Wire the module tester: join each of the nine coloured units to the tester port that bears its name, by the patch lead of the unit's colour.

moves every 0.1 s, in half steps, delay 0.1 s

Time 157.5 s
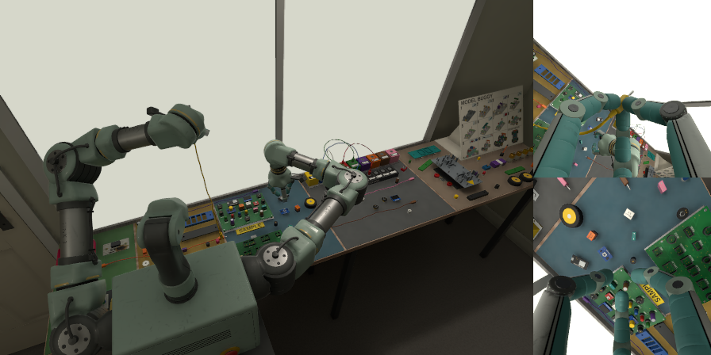C542 R511723474513599511425517436026t500480646i518510647m482510647e560668425 L443621443484553583490415552006t500509643i511496644m489495644e386612388

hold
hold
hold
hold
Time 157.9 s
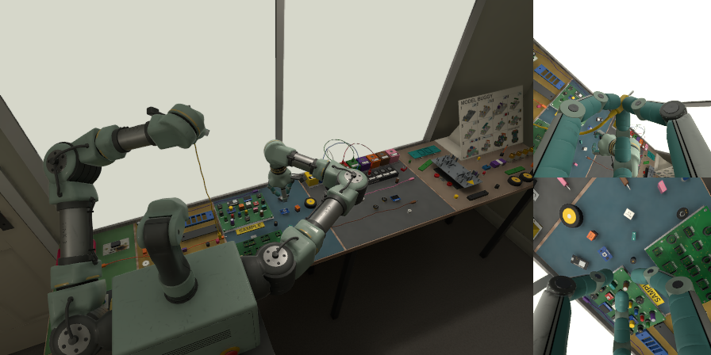C542 R511723474513599511425517436026t500480646i518510647m482510647e560668425 L443621443484553583490415552006t500509643i511496644m489495644e386612388

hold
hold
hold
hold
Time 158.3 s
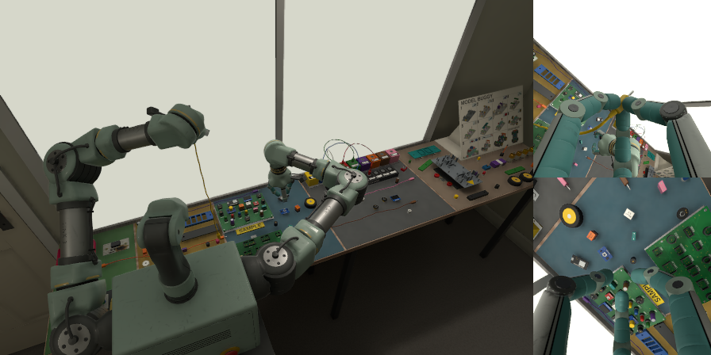C542 R511723474513599511425517436026t500480646i518510647m482510647e560668425 L443621443484553583490415552006t500509643i511496644m489495644e386612388

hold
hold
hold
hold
